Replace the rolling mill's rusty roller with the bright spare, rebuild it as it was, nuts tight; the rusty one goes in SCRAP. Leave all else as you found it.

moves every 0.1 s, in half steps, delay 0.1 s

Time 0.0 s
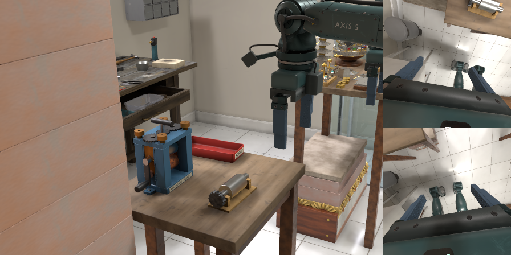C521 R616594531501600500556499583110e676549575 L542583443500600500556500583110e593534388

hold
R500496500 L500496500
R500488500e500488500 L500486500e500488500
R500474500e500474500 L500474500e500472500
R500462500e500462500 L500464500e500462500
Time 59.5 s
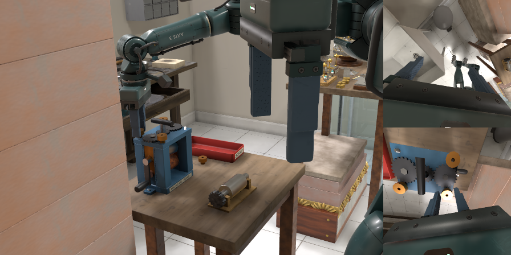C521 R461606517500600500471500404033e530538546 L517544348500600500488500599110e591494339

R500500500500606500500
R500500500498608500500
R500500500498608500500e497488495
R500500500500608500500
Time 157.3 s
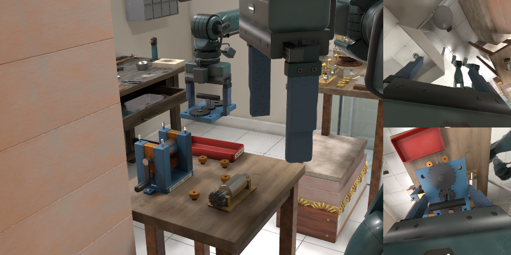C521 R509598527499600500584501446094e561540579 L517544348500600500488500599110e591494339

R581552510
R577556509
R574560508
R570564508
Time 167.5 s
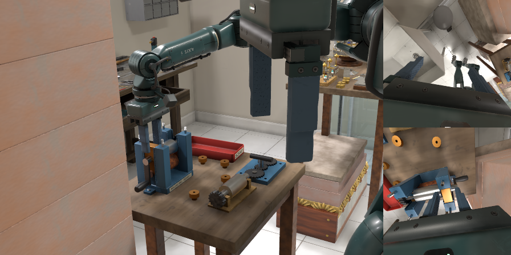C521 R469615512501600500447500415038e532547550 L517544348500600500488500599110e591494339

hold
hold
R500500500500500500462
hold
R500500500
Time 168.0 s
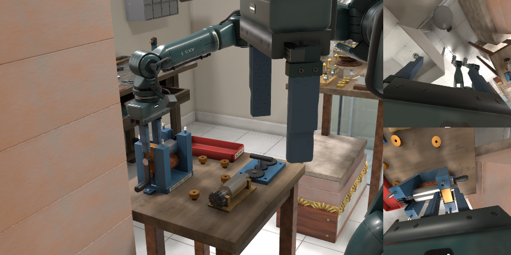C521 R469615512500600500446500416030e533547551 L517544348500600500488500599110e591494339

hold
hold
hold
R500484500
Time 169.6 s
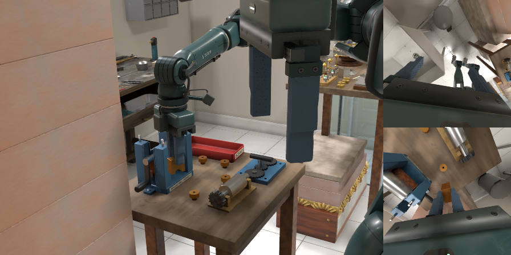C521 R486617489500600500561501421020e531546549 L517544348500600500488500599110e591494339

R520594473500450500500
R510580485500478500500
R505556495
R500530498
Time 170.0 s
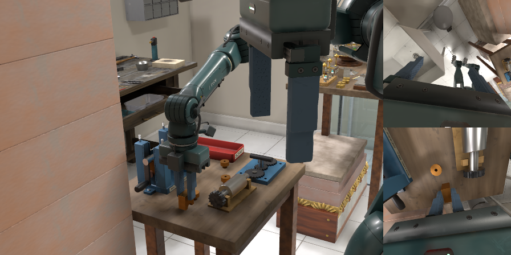C521 R490636484500600500585500447020e530556543 L517544348500600500488500599110e591494339

hold
R500506500
hold
hold
R500506500500500500534
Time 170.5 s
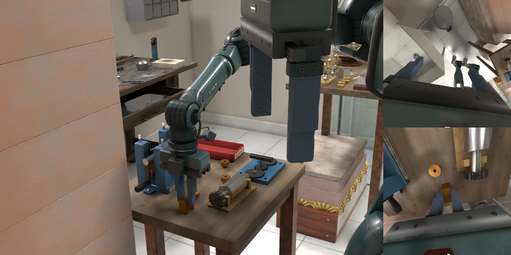C521 R490638484500600500585500447020e530557542 L517544348500600500488500599110e591494339

hold
hold
hold
hold
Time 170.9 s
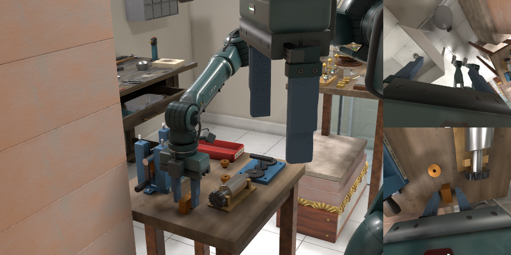C521 R490639484500600500585500447044e530558542 L517544347500600500488500599110e591494339

hold
hold
hold
R500484500
R500456502
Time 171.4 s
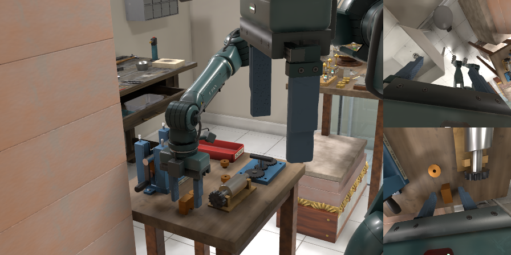C521 R491638484500600500585500447054e530558542 L517544348500600500488500599110e591494339

R499428504
R497408508e501452520
R494400515e503448521
R491398523e508450525
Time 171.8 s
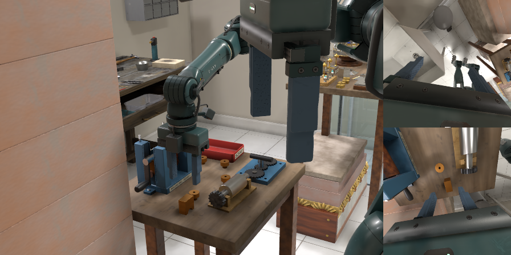C521 R490624485499600500585501447054e530550546 L517544348500600500488500599110e591494339

R487402535
R483406546
R475418563
R468442580
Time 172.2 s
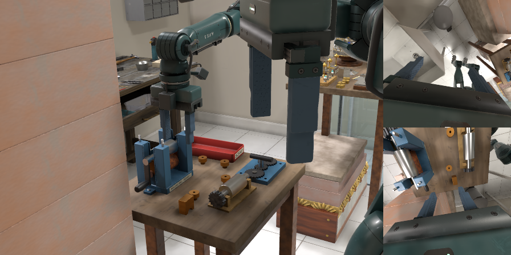C521 R486599494499600500585501447054e533540552 L517544347500600500488500599110e591494339

R465466592
R462494596
R465528588
R474566571
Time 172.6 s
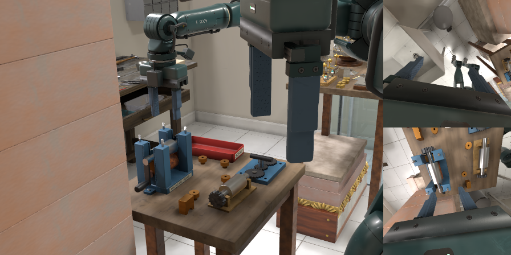C521 R478594514500600500584500447054e538537559 L517544348500600500488500599110e591494339

R481590546500500500500
R491602523
R497596506
R500578500e497526492
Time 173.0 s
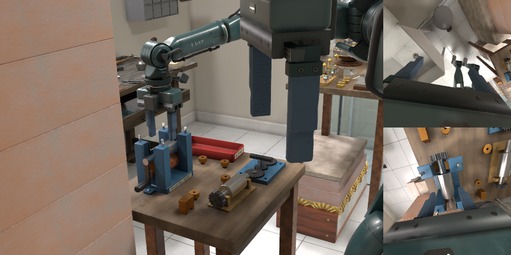C521 R475614523501600500585499447054e539545560 L517544348500600500488500599110e591494339

R500548498e497512493
R500520500
hold
hold
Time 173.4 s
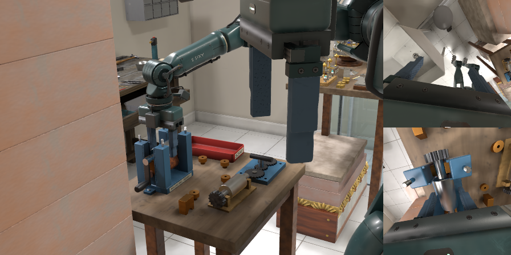C521 R475623522500600500585500447054e538549559 L517544348500600500488500599110e591494339

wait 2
R500500500500500500460
R500500500500500500460
R500500500500500500460
R500500500500500500460
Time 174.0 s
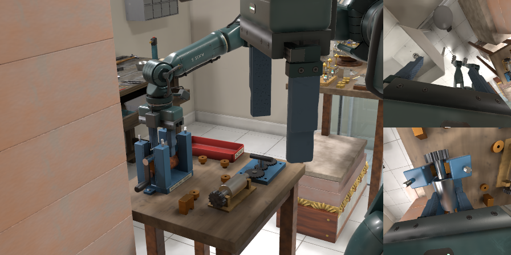C521 R475623522500600500585500447040e538549559 L517544348500600500488500599110e591494339

hold
hold
R500486500
R500460500
R498432498
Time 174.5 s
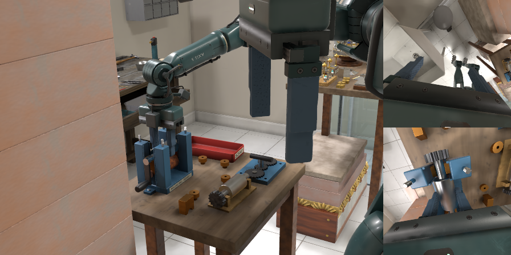C521 R476622523501600500585500447040e539549559 L517544348500600500488500599110e591494339

R499418496
R503408492
R506396489
R518408470500488500500
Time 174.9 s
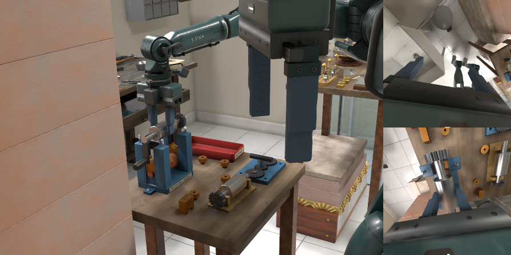C521 R476605522500600500585500447040e539543561 L517544348500600500488500599110e591494339

R535434442500464500500
R548462422500444500500
R553486415498438502500
R553506415498436500500e486496482
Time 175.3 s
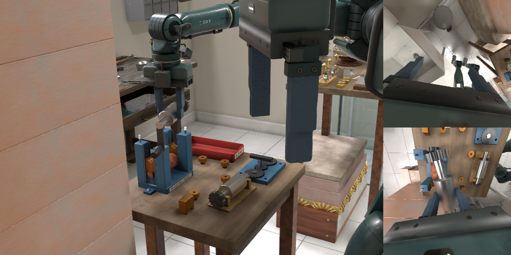C521 R484594509500600500597500475040e539538561 L517544348500600500488500599110e591494339

R553518415500436500500
R552528417500436500500
R552538421500436500500
R549544424500436500500
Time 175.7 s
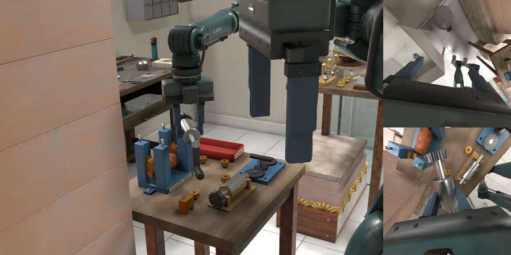C521 R496600490500600500597500525040e535539555 L517544348500600500488500599110e591494339

R547546424500436500500
R545552428500436500500
R542558433500436500500
R536566445500446500500
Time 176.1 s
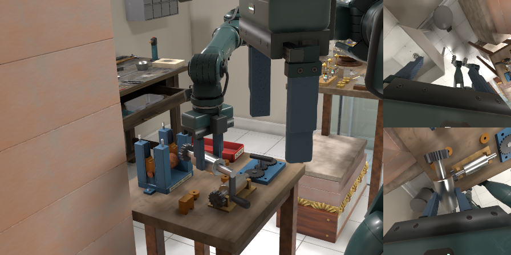C521 R506613474500600501573500568040e530545546 L517544347500600500488500599110e591494339

R529578456498464500500e488536458
R519582468498482500500e493542463
R512584484500492500500e498542471
R505568493
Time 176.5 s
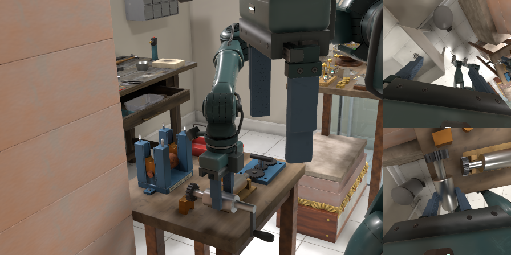C521 R511631465500600500554500584040e527554536 L517544348500600500488500599110e591494339

R502544500
R500520500
hold
hold
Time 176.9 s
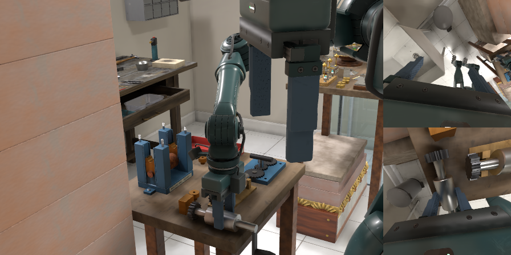C521 R512640464500600500553500585040e527559533 L517544348500600500488500599110e591494339

hold
R500508500500502500515
hold
hold
hold
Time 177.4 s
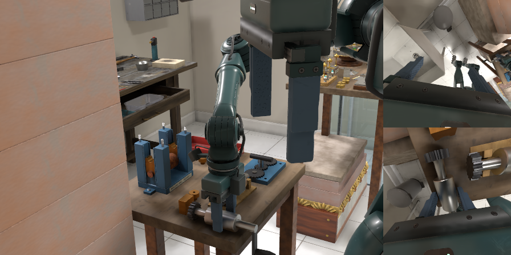C521 R512641464500600500554500584054e527560533 L517544347500600500488500599110e591494339

R502484502
R502458502
R499434504
R494418511
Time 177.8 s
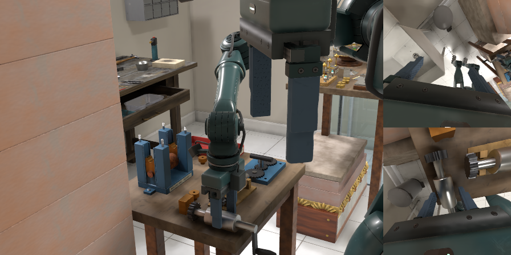C521 R512637464500600500554500584055e527558534 L517544348500600500488500599110e591494339

R490416525500512500500
R484422542500534500500
R478434557500560498500
R473448563500584498500
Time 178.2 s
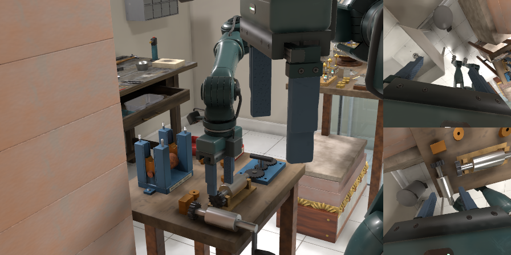C521 R509619470499600500564500577055e528549542 L517544347500600500488500599110e591494339

R472458567500600500500e525474552
R472466571500604500500
R469468572500604500500
R469468574500604500500
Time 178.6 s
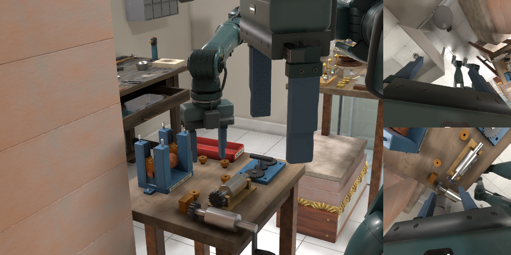C521 R503609485500600500599500516055e534544553 L517544347500600500488500599110e591494339

R471470575500604500500
R469470572500604500500
R469470574500604500500
R469472574500604500500e526486530
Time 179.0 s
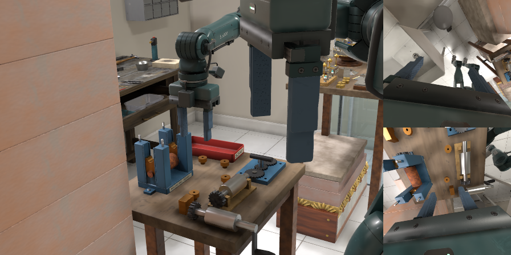C521 R497602501500600500580500440055e541542562 L517544348500600500488500599110e591494339

R469478576500606500500e525488524
R469484576500604498500e523490522
R469492578500604498500
R469504576500602500500
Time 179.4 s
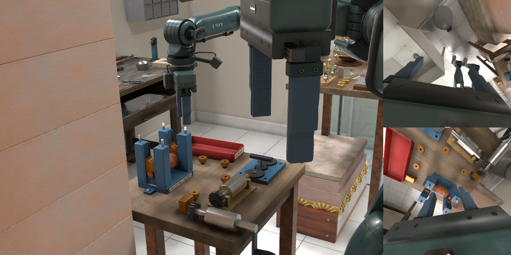C521 R490597518500600500511500401055e546539568 L517544348500600500488500599110e591494339

R475530565502586500500
R478560551502558500500
R486582530500528500500
R494596513500510500500
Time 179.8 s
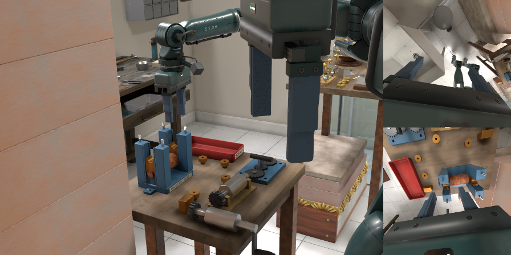C521 R484601532500600500453500411055e549542570 L517544348500600500488500599110e591494339

R500590502502502502500
R500570500
R500544500
hold
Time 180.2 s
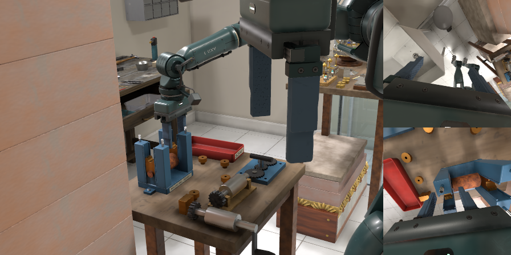C521 R483622534500600500446500416055e547548569 L517544348500600500488500599110e591494339

hold
R500498500
hold
hold
R500500500500500500460
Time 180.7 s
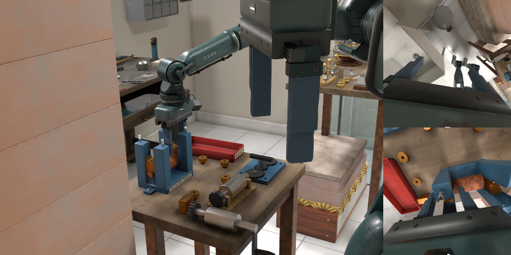C521 R483625534500600500446500416055e547549569 L517544348500600500488500599110e591494339

R500500500500500500460
R500500500500500500460
R500500500500500500460
R500500500500500500464
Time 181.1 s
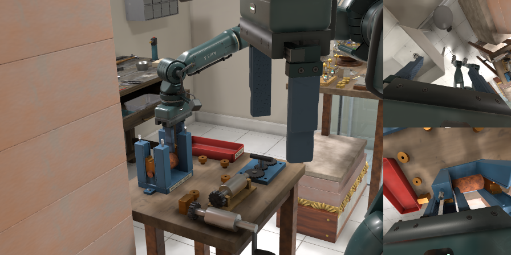C521 R483625534500600500446500416036e547549569 L517544348500600500488500599110e591494339

hold
hold
hold
R500486500
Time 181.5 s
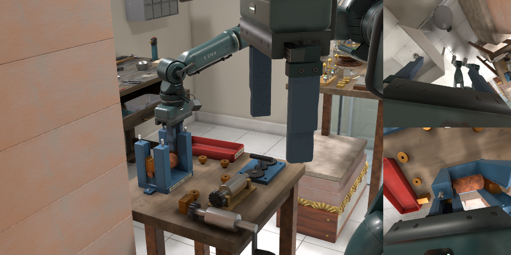C521 R483625534500600500446500416020e547549569 L517544348500600500488500599110e591494339

R500462500
R500442500e503474507
R500432500e503470507
R500428500
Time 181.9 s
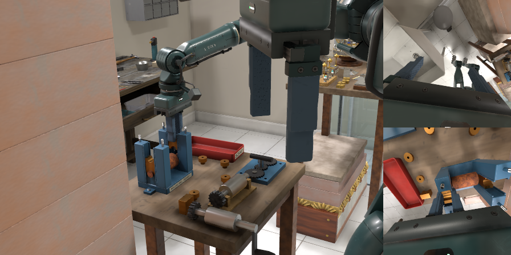C521 R483618534500600500446500416020e548546569 L517544348500600500488500599110e591494339

R500424498
R507420491498492498500
R522426477500478500500
R536452459500456500500
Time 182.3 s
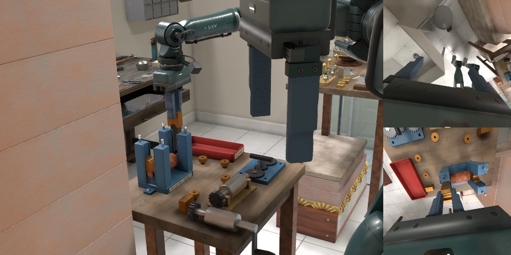C521 R484601534500600500448500414020e549541571 L517544348500600500488500599110e591494339

R551490443500426500500
R553528439500408500500
R548556444500402500500e496512497
R541574453500402498500
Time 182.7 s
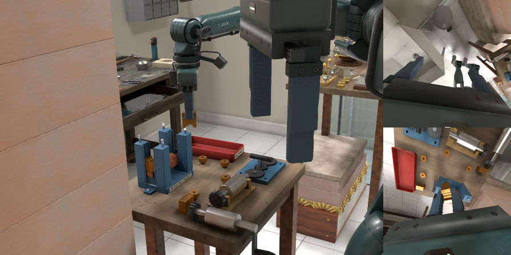C521 R495599521500600500507500400020e551540572 L517544348500600500488500599110e591494339

R536584459500400500500
R529590466500406500500
R524592471500414500500
R519590479500438500500
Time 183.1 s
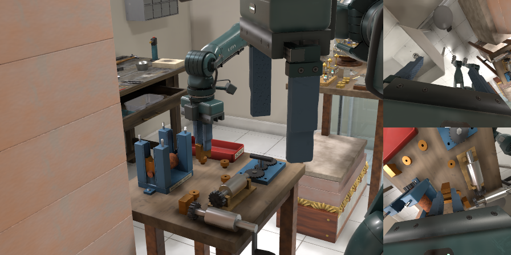C521 R502619512500600500572500431020e549546570 L517544348500600500488500599110e591494339

R514584488500474500500e488528484
R507568493e490520486
R502546498
R500526500500500500500
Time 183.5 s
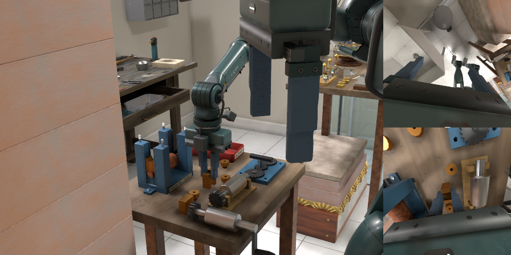C521 R505636510500600500584500446020e546552567 L517544348500600500488500599110e591494339

hold
hold
hold
R500508500500500500518
hold
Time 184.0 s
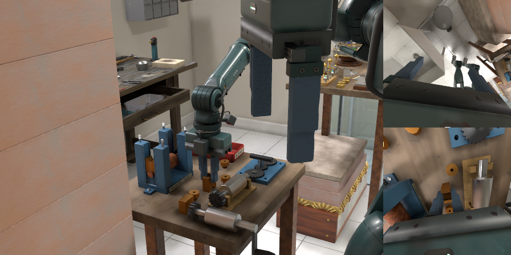C521 R505637510500600500584500446020e546553566 L517544348500600500488500599110e591494339

hold
hold
R502498500
hold
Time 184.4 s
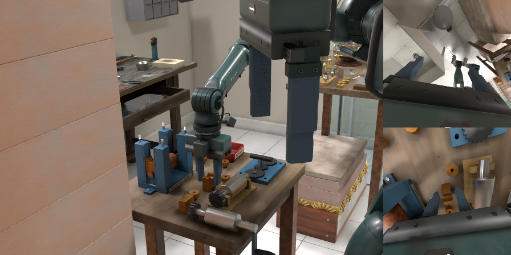C521 R505638509500600500585500447038e545554566 L517544348500600500488500599110e591494339

R500484502
R500456500
R494432499500508500500
R486416500500520500500
